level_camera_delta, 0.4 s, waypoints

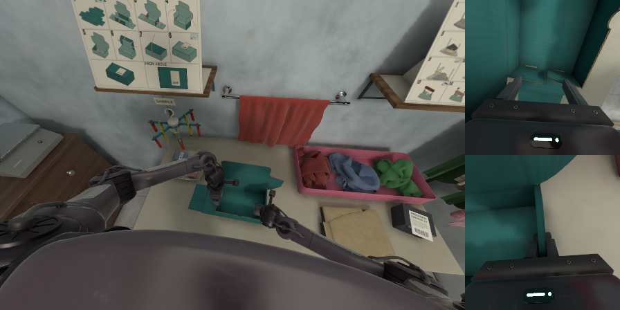R 163 814 239, 8 90 44, 98 0 -18, 13. L -71 766 292, 0 100 1, -11 1 -99, 85. Base. Head 10 55. Camera 849, 0 82 57, 100 0 0

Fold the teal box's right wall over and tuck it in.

R499500502500500500494 L500514499498500500501 B500500500 E500500
